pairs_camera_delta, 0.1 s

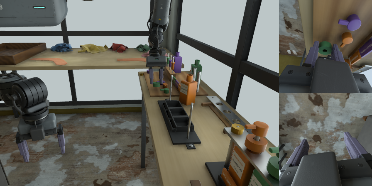R -300 188 596, -1 92 40, -93 14 -34, 94. L 82 -55 918, 2 100 6, 100 -2 6, 35. Base. Camera 1163, 1 -92 -40

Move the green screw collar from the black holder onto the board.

R: position x=+0 y=+0 z=+0 rotation rx=+0.0 ry=+0.0 rz=+0.0 | L: position x=+0 y=+4 z=+4 rotation rx=+0.2 ry=+0.0 rz=+0.0 grip=-6 | base forward=+0 left=+0 turn_left=+0.0
